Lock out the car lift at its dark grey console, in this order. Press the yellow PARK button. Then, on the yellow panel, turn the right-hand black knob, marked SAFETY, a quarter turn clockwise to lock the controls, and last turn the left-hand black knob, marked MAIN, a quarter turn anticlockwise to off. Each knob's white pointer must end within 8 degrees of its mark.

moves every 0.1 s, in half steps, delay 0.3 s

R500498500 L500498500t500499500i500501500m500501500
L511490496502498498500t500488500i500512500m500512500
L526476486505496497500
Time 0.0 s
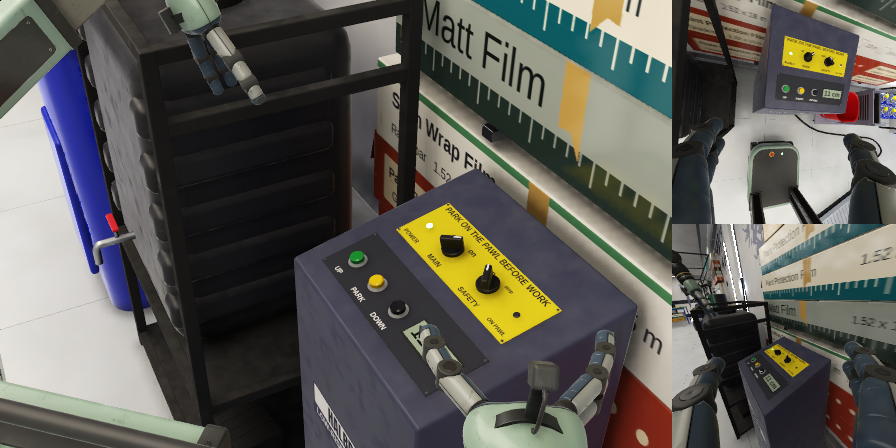C537 R538626383511509599599502488126t500425646i512574647m488574647e507620329 L465624502542590489542470414126t500575645i512426647m488426647e424579493

L551470473509494493500t500489500i500511500m500511500
L573470461513490492500t500492499i500511499m500511499
L586486453516488490500t500494500i500511500m500511500
L591508447516488488500t500494500i500511500m500511500
L587534447516488488500t500494500i500512500m500512500
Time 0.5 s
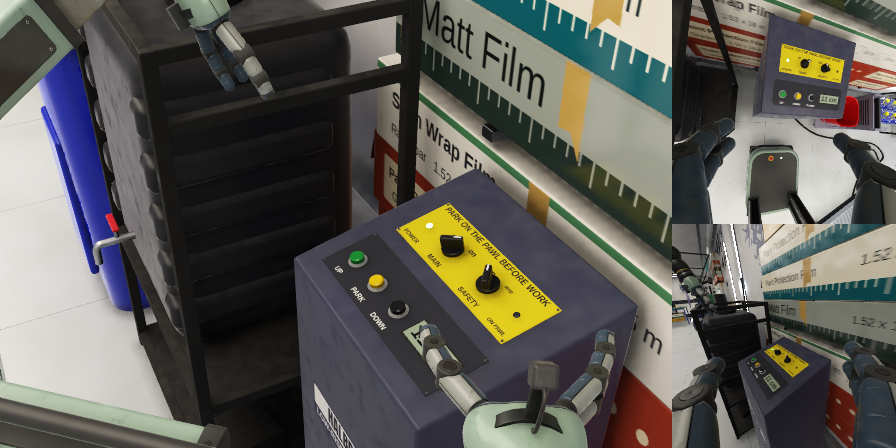C537 R538626383511509599599502488126t500425646i512574647m488574647e507620329 L471620500544589493543472414107t500563646i512439647m488439647e427577490

L581554450516488488500t500493500i500512500m500512500
L572568455514488488500t500492500i500512500m500512500
L565580460514490488500t500492500i500512500m500512500
L560588465514490488500t500491500i500512500m500512500
L556592468516490490500t500491500i500512500m500512500
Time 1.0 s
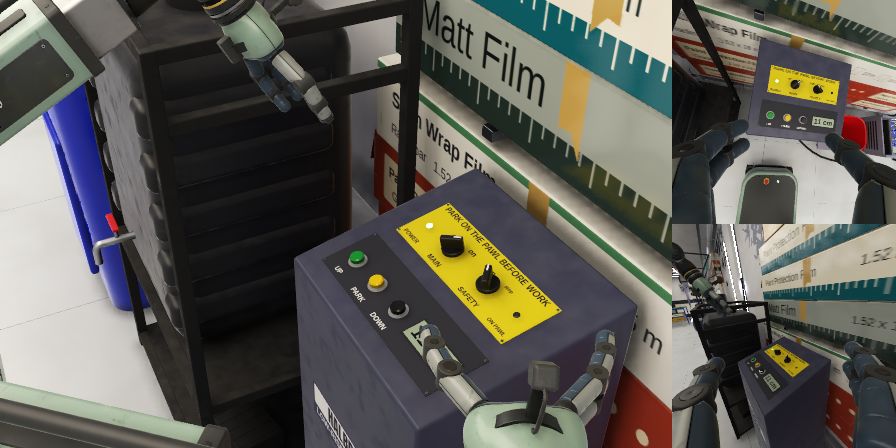C537 R538626383511509599599502488126t500425646i512574647m488574647e507620329 L489625490550586507549478416080t500553646i512456647m488456647e438581475

L549596471514490490500t500491500i500512500m500512500
L545598473514490490500t500489500i500512500m500512500
L542602476514490490500t500488500i500505500m500505500
L540604480514490490500t500488500i500505500m500505500
L537606483512492490500t500488500i500503500m500503500
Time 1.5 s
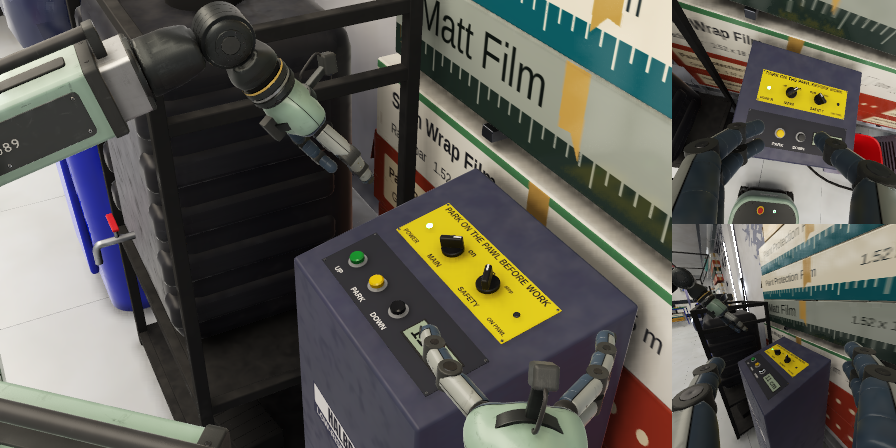C537 R538626383511509599599502488126t500425646i512574647m488574647e507620329 L502644483555581520554483418051t500540646i512473647m488473647e445598463

L535606485512492490500t500497499i500504499m500504499
L530606490509492491500t500489496i500511497m500511497
L528604492509494493500t500495499i500503499m500503499
L523592497507496495500t500487497i500508498m500508498
L518574499t500500502i500495502m500495502
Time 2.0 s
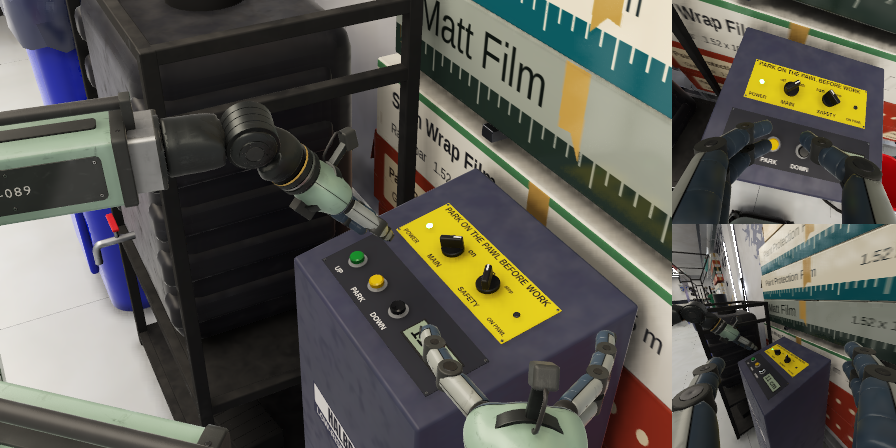C537 R538626383511509599599502488126t500425646i512574647m488574647e507620329 L510666479559574531559487420029t500526645i512480646m488480646e450618455

L512554502t500498500i500501500m500501500
L508538503t500504502i500494502m500494502
L504524503t500503501
hold
Lm500495501
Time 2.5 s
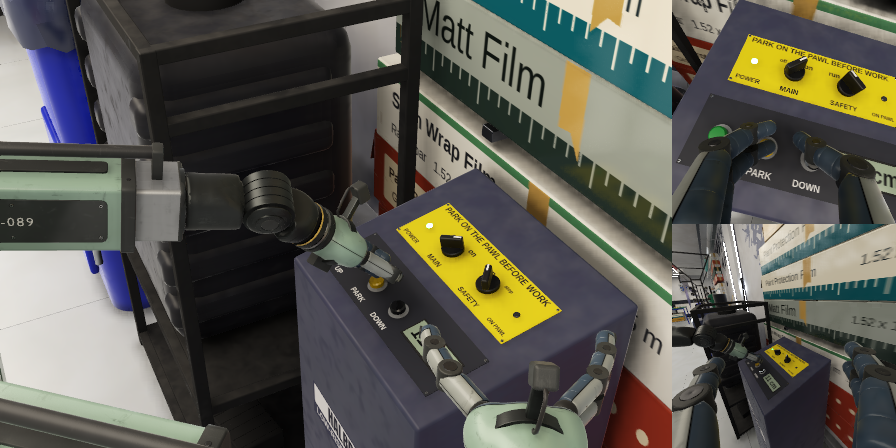C537 R538626383511509599599502488126t500425646i512574647m488574647e507620329 L515683479560571536560488421018t500518644i512484646m488484646e454634452

Lm500494502
hold
Lm500493503
L500500500m500492503
L502480498498498502500
L509458493498496502500m500491503
L530436488493484503500
L549430481489472504500m500499501
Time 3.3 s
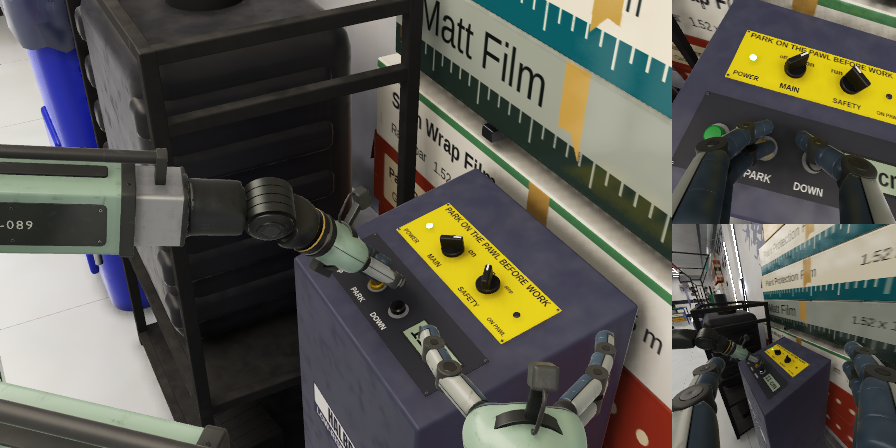C537 R538626383511509599599502488126t500425646i512574647m488574647e507620329 L515685479561571536560489421022t500521645i512480647m488483645e454636452

L566438480487462506500m500503499
L572452481487458506500m500505499
L576466481487456506500
L580478482489454506500
L584490483489454506500
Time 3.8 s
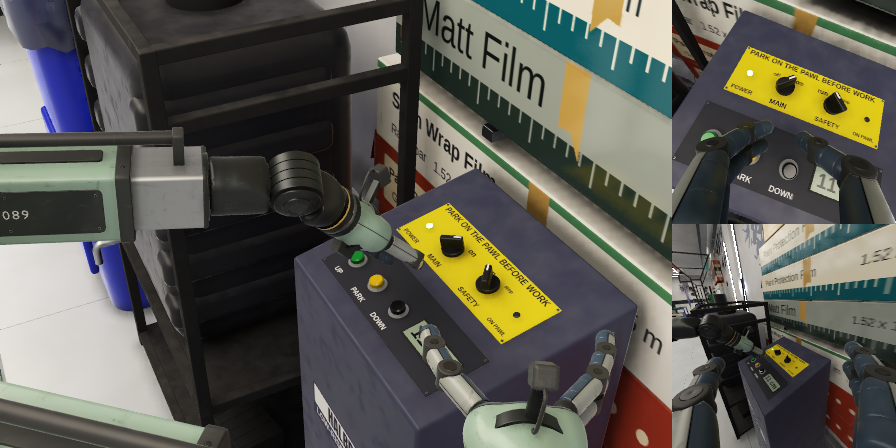C537 R538626383511509599599502488126t500425646i512574647m488574647e507620329 L522674476554575539570486430026t500521645i512480647m488476648e464626448

L585504485491458505500
L581522488493468503500
L568536492498478502500
L547542497
L528538500
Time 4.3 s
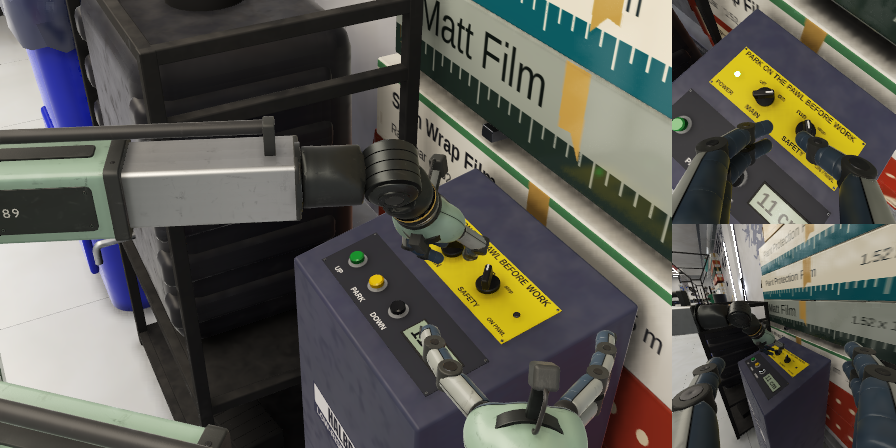C537 R538626383511509599599502488126t500425646i512574647m488574647e507620329 L538670473536581547590485458024t500521645i512480647m488480647e492620442

L512524502
hold
hold
hold
hold
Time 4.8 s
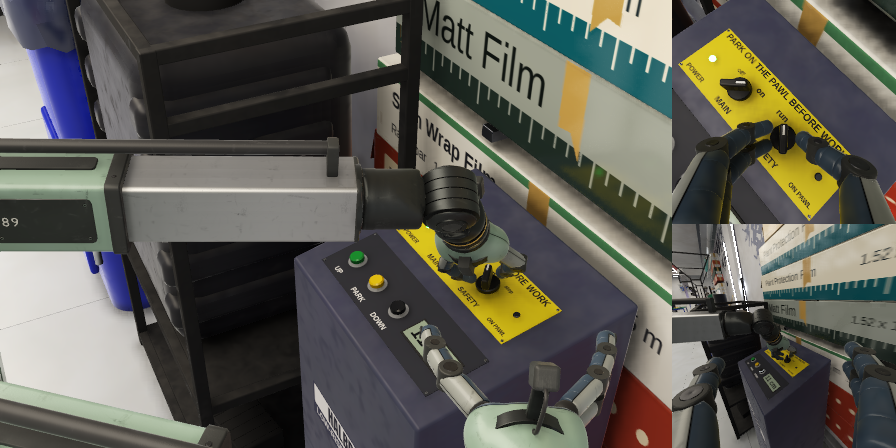C537 R538626383511509599599502488126t500425646i512574647m488574647e507620329 L548678472530581550593486467024t500521645i512480647m488480647e505626440

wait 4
Lt500495500i500506499m500506499
L498498500498498500500i500506499
Li500505500m500506500
Lt500495500i500504500m500505500
Lt500495500i500504500m500505500
L500500500500502500500i500505500m500505500
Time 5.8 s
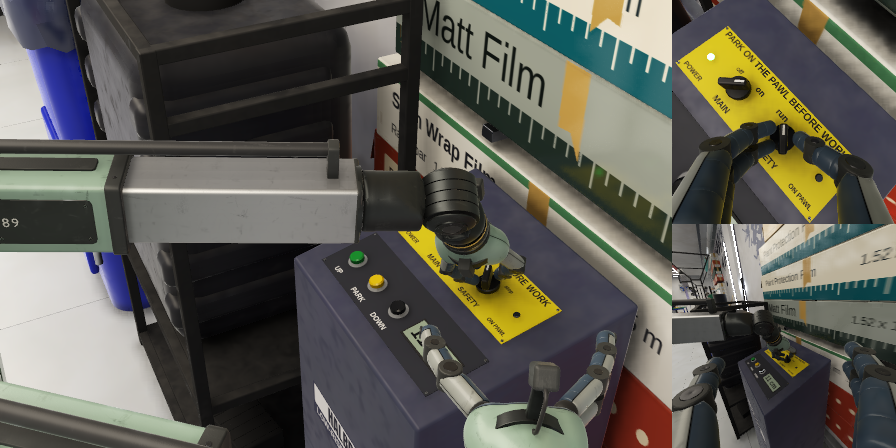C537 R538626383511509599599502488126t500425646i512574647m488574647e507620329 L548678472530582549593485467016t500517645i512484646m488484646e505627440

L500500500502510502500t500495500i500505500m500505500
L498500502504522503500t500500501i500505500m500500499
L498500502506534503500t500491496i500507497m500508496
L498500502508540503500t500482490i500514493m500515493
L498500502510544504500t500474484i500520489m500521490
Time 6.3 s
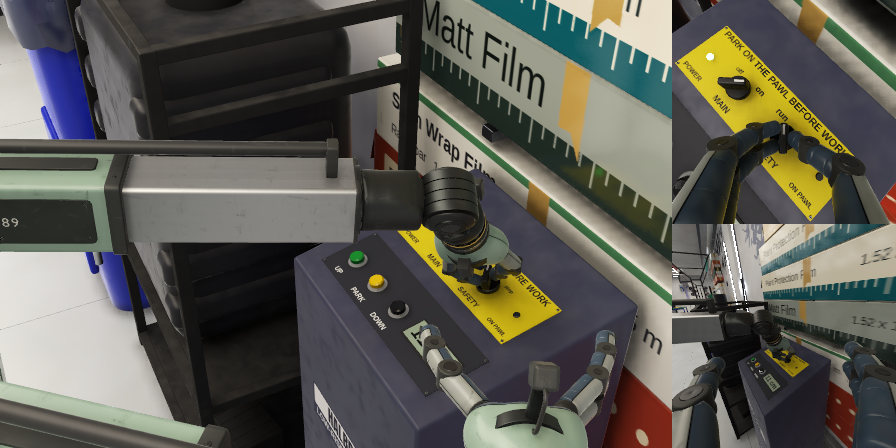C537 R538626383511509599599502488126t500425646i512574647m488574647e507620329 L548678472531582549593486465007t500512646i512488647m488488647e504627441

L498500502510546504500
L497498504508548503500
L497498504507548505500t500476486
L497498504507546505500
L497498504510546504500
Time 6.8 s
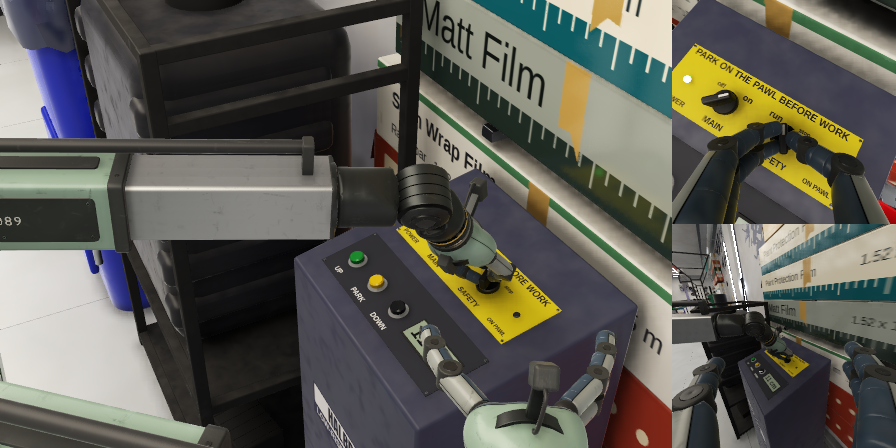C537 R538626383511509599599502488126t500425646i512574647m488574647e507620329 L548678472542580543578491438003t500510644i512490646m488490646e498627443

L497498504508546503500
L497498504508548503500
L497498504508548503500
L497498504508546503500
L497498504510546504500
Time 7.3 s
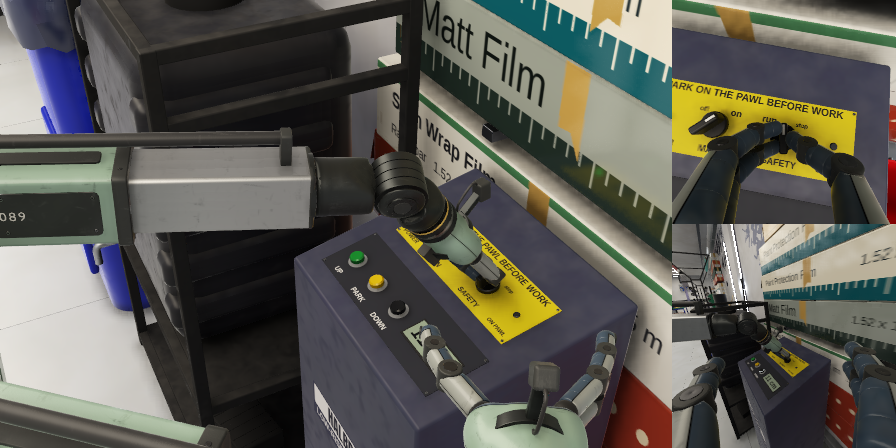C537 R538626383511509599599502488126t500425646i512574647m488574647e507620329 L548678472552579531553498415003t500510644i512490646m488490646e491628449

L499498504510546504500
L499498504508548503500
L499498504507548505500i500516493m500521490
L499498504507546505500
L499498504507546505500
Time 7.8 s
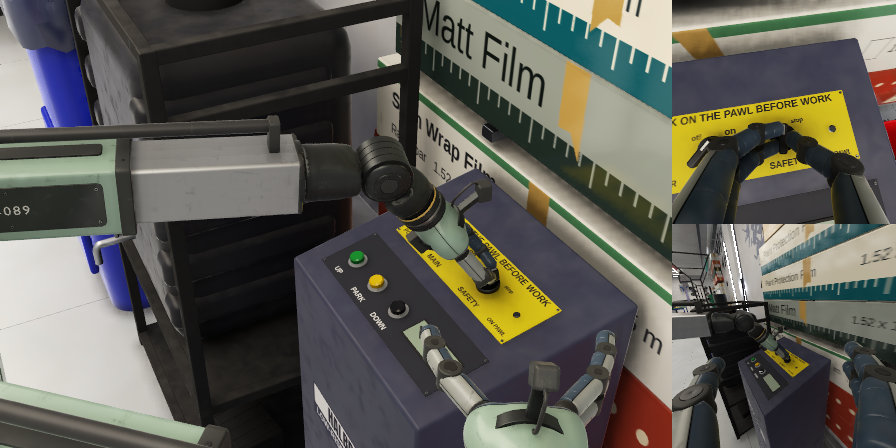C537 R538626383511509599599502488126t500425646i512574647m488574647e507620329 L548678472559579517522506403002t500510645i512492644m488490646e488628456

L499500504507546505500
L499500504507546505500
L501500504508542503500
L501500504506536503500
hold
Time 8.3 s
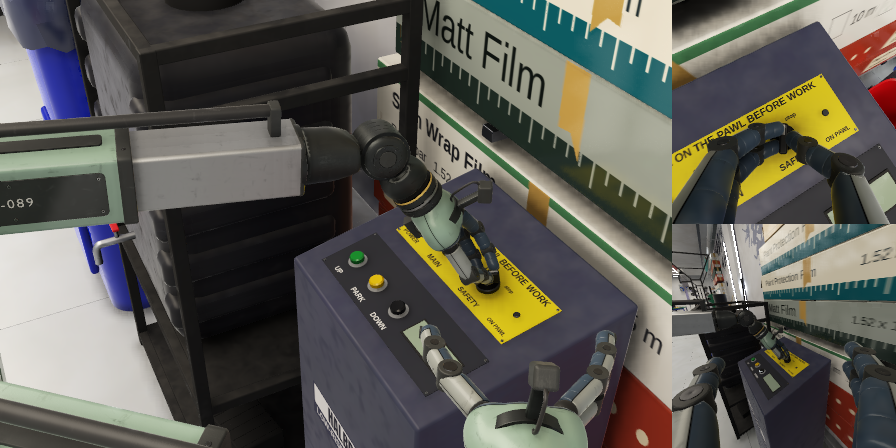C537 R538626383511509599599502488126t500425646i512574647m488574647e507620329 L548678473559581502487512401003t500510645i512492644m488490646e487627464

L500498502502512502500
Li500515494
hold
hold
Lt500481490i500511496m500516493
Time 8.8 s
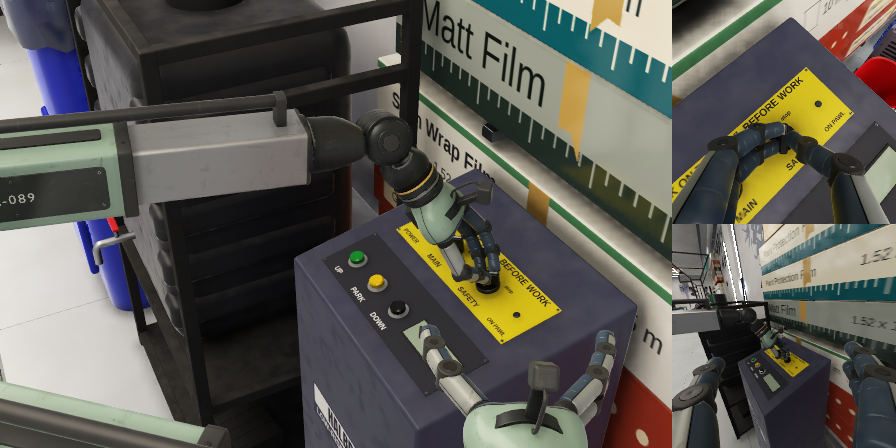C537 R538626383511509599599502488126t500425646i512574647m488574647e507620329 L548678473557582494468515406002t500510645i512492644m488490646e489627469

L500496502t500493497i500504499m500506498
L496484501t500501500i500499500m500499500
L491470503t500503500i500497500m500497500
L484450512t500505499i500494500m500495499
L474440524500498500500t500509500i500491501m500491500
L464444547i500491501m500493500
L457458566498498500500t500505501i500493502
L457486578498498500500
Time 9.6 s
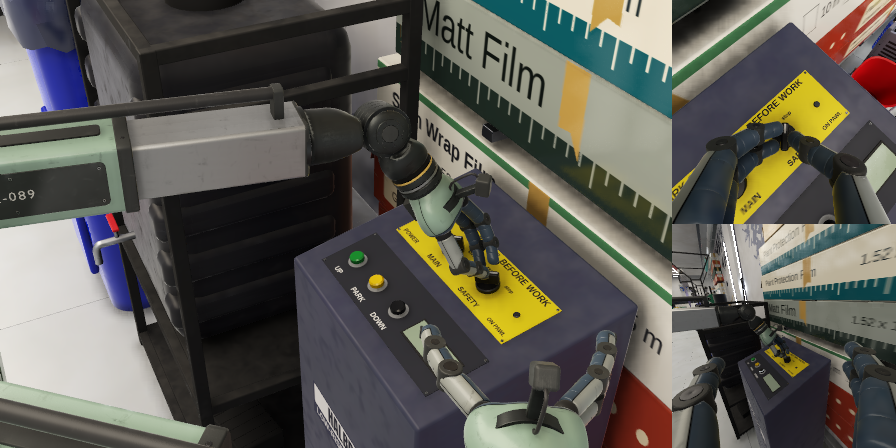C537 R538626383511509599599502488126t500425646i512574647m488574647e507620329 L546674473557582493468515406008t500513645i512490644m488487646e488623470

L463514579
L478538565
L488552549i500499500
L497550530
L501540516
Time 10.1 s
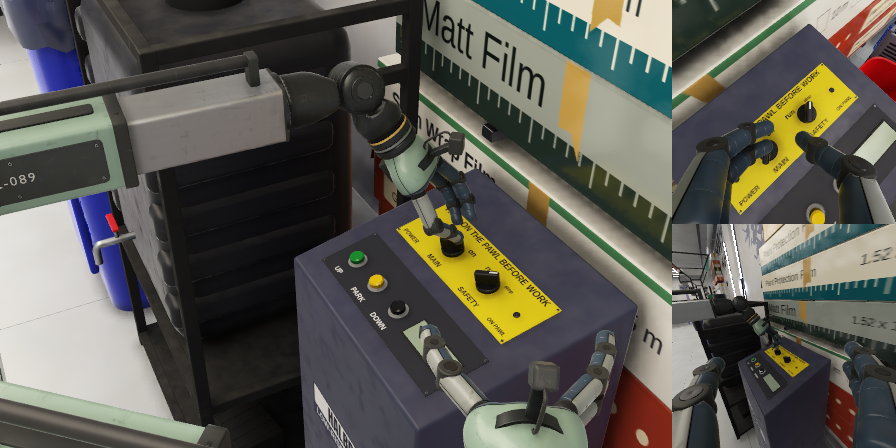C537 R538626383511509599599502488126t500425646i512574647m488574647e507620329 L539668486557582494469514406023t500521645i512481646m488480646e480618480

L501524508
hold
L500502502
hold
hold
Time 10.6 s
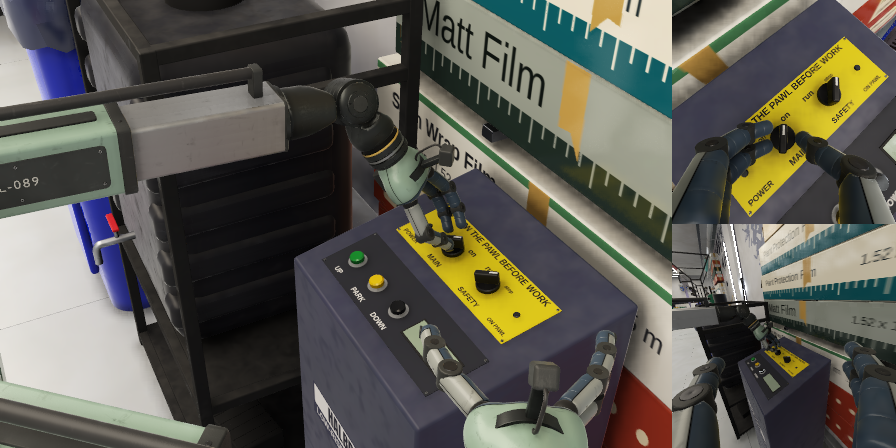C537 R538626383511509599599502488126t500425646i512574647m488574647e507620329 L537677493557582493469514406024t500521646i512480646m488480646e480626486

L500502500t500495500i500505500m500504500
L500504500
L500504500t500495500m500504500
L500502500t500495500i500505500m500504500
Lt500495500i500505500m500504500
L500500500500498500500t500495500i500505500m500504500
